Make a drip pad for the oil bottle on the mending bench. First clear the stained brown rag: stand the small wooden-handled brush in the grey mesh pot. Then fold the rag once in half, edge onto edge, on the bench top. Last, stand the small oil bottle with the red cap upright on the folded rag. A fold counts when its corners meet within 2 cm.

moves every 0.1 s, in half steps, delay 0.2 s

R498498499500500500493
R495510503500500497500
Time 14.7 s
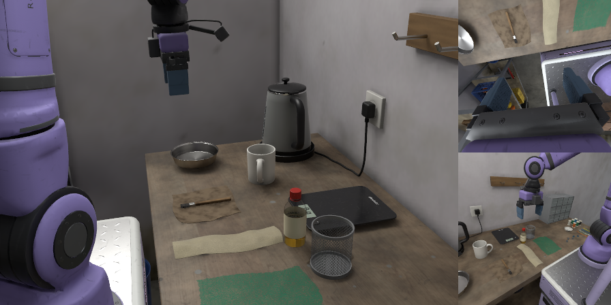C522 R471555476500600500520500402094e440457389

R491528511502500494480
R487554520504500488500
R482576526504500482487
R479590532503500480500
R477596535505498478492
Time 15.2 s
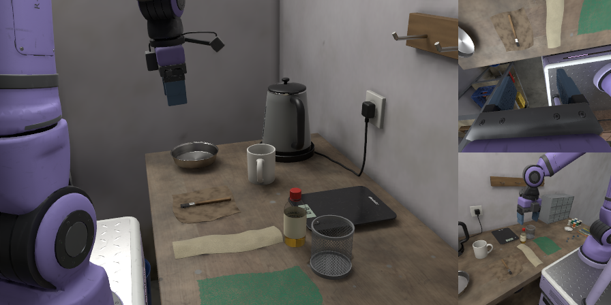C522 R469564479507600502520500402063e440458393

R476598537506498477500
R476598537506500477500
R482572526505500484500
R493532509
Re512502504
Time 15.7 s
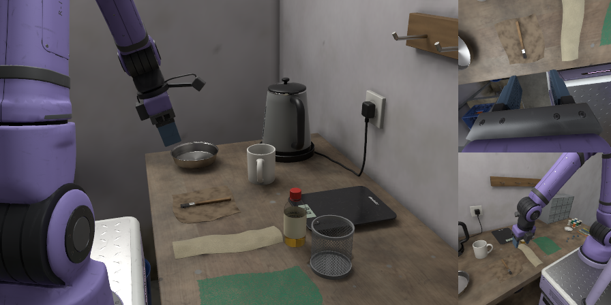C522 R464590489526596505521500402052e441464415

Re521500496
R494520508502500494497
R485560522502500484500
R478588534503498480500
R478592534505498478500e446558600
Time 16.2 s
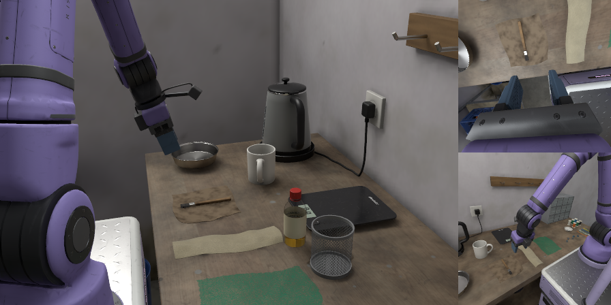C522 R463595491531595507521501402049e442467421

R480578528505500481500e437556585
R487554520503500487500e440544560
R491530511502500491500e458528533
hold
R498500499
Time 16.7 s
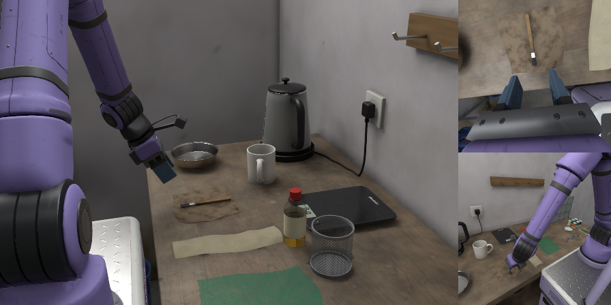C522 R459616499545589509521499402049e427480444

hold
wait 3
R498498496
hold
hold
hold
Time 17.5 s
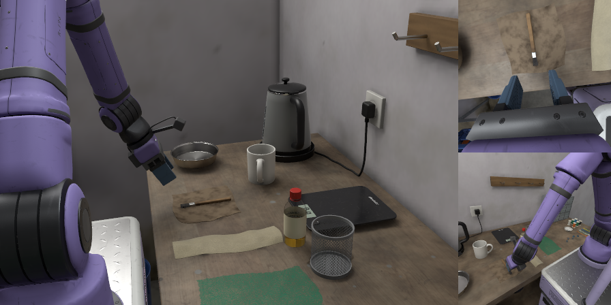C522 R459616499546588510521500402049e425481445

R509510502500500500497
R522524505500500500491
R538544507
R549556509502500501496
R549560509
R541552507
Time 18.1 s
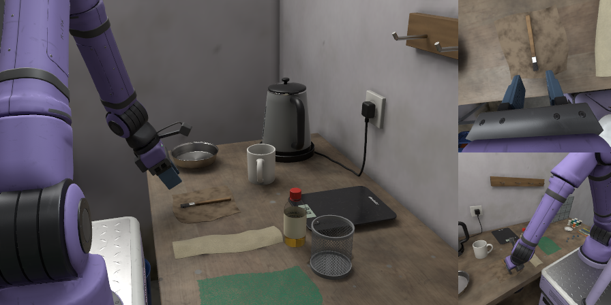C522 R463622500546588510521499402040e426485450

R527542504
R513530503501500498500e497528526
R503520500
R500516497
hold
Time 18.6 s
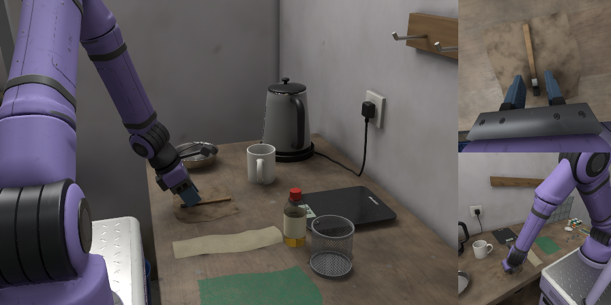C522 R473635502546588510521500402036e425497461

R498500499
hold
hold
R500498500
R500496500500500500490
R500496500500500500490
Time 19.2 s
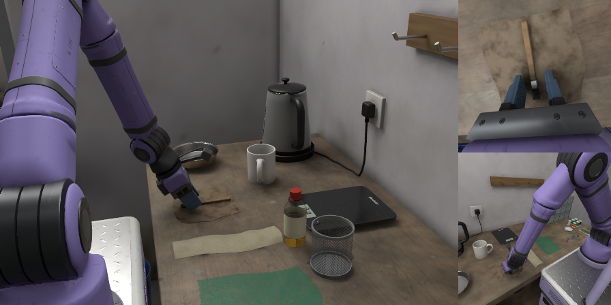C522 R473638502546588510521500402036e424499463

R500496497500500500467
hold
hold
hold
hold
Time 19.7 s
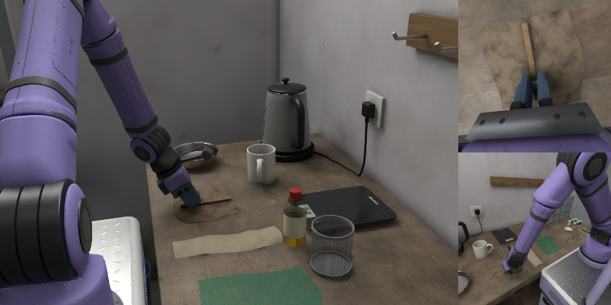C522 R473637502546588510521500402013e425498463

hold
R498478499
R501454498
R509430489498498506500
R521418476497498513500
R540420460494498521500e604428414
R550432447492498527500e607440414
R552442444489498530500e601454414
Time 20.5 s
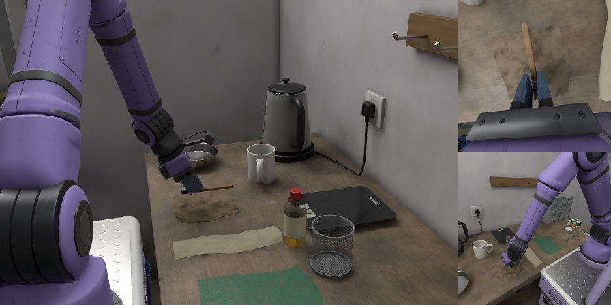C522 R476624500542590510522500402013e436486452

R553442443491496531500e591460411
R553442443491496531500e574468416
R560438438489496533500e559472419
R560436438489496533500e549476426
R559436439489496533500e545482431
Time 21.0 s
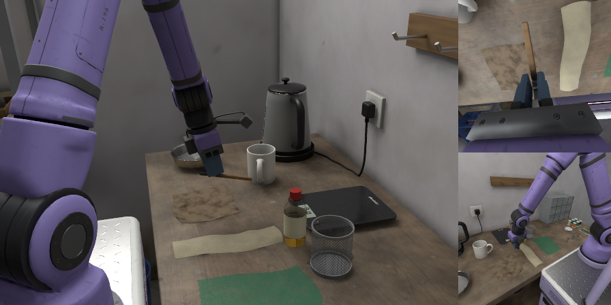C522 R490608485517599502525498403013e461474428

R561434436488496534500e543488437
R561434436488496534500
R559442435488496534500
R564450433487496536500
R565466431487496536500
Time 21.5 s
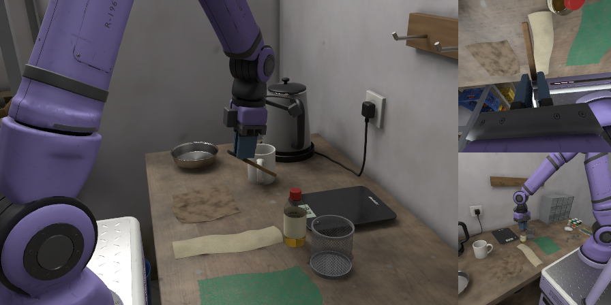C522 R506590468485599493529498404013e472469410

R567480428489496537500
R566496430489496537500
R566510430487494536500
R565518434485494534500
R561520436487496533500
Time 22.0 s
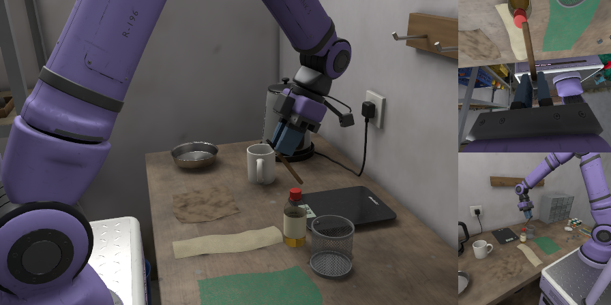C522 R524582450454587483533499406013e487474404

R552518444490496528500
R538514459494498521500
R520508478496498512500
R507502491
hold
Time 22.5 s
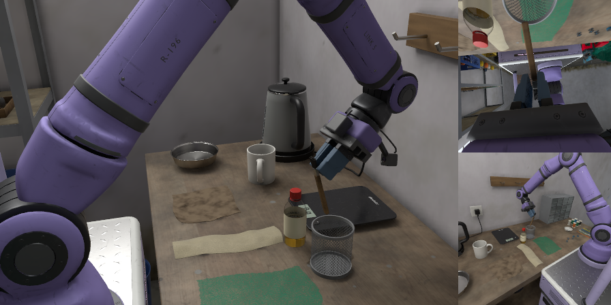C522 R539587434433569473537500407013e506486404

hold
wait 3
R496498502
hold
hold
hold
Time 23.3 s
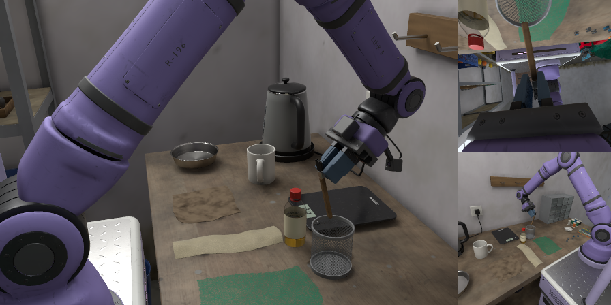C522 R540587433431567472538500407013e507488404

R498514496
R499534494
R500556497499500502500
R498568499
R498574499
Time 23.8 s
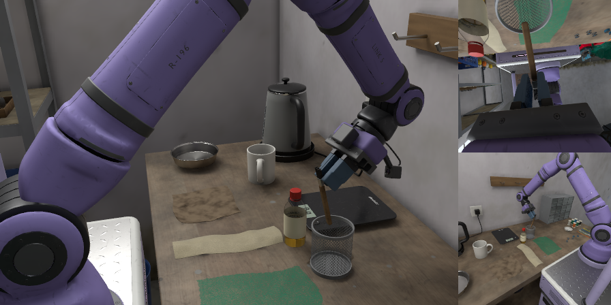C522 R540593433431567472538500407013e509489405

R498572499
R497558500
R497542500
R498526499
R498518499
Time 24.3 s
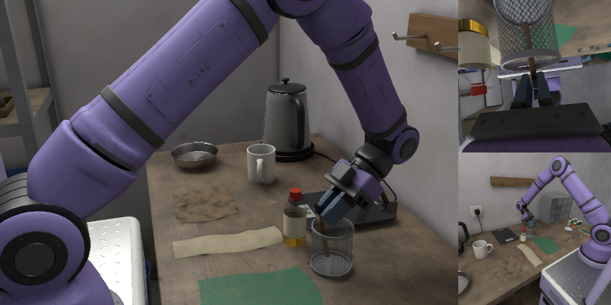C522 R540611433431566472538500407013e517500409

R498508499
R497502500
hold
hold
hold
R498500499
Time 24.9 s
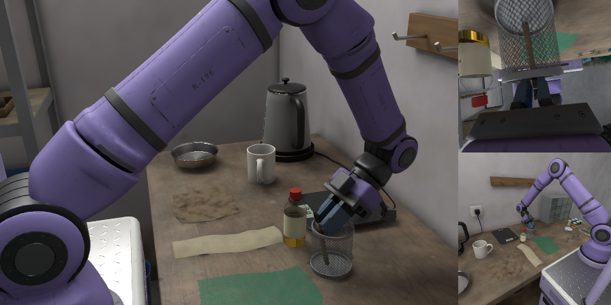C522 R540615433431567472538500407013e519502410

R498504499
R498506499
R497506500
R498498499
hold
hold
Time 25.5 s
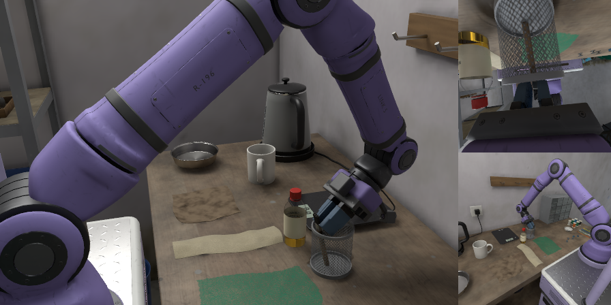C522 R540615433430566472538500407013e520503410

R497498500
hold
hold
R498498499500500500510
hold
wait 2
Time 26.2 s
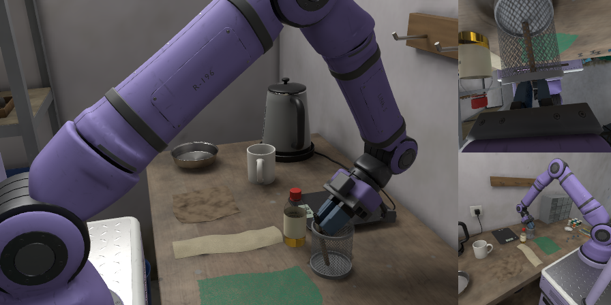C522 R540615433431567472538500407016e520503410

R500490503
R505474504
R508454503
R506434502
R494426511501502496500
